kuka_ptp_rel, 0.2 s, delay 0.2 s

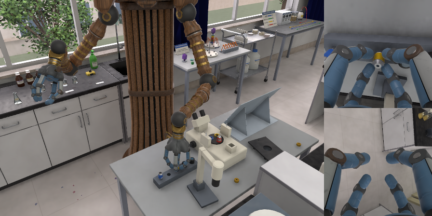R joints -87 -41 105 133 29 -91 109, 622 -520 468, 67 -21 -71, -20 -98 10, 50, tips 0 -35 179, 35 0 179, 0 35 179, -35 0 179. L joints 39 32 -76 81 27 -79 22, 706 137 68, 19 -4 -98, -96 22 -19, 28, tips 0 24 179, 25 0 179, 0 -24 179, -24 0 179. Torso joints 581. Base. Camera 1730 33 1073, -85 2 -52, 4 100 -2

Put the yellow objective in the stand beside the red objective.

R: GRIP(50.0)
L: PTP_REL {A1 0.06, A2 0.05, A3 0.07, A4 0.33, A5 0.03, A6 -0.34, A7 0.02}
L: GRIP(20.1)
L: SET_thumb({thumb_x 0.0, thumb_y 3.0, thumb_z 0.2})
L: SET_index({index_x -2.7, index_y 0.0, index_z 0.1})
L: SET_middle({middle_x 0.0, middle_y 0.8, middle_z -0.3})
L: SET_ring({ring_x 2.0, ring_y 0.0, ring_z 0.1})
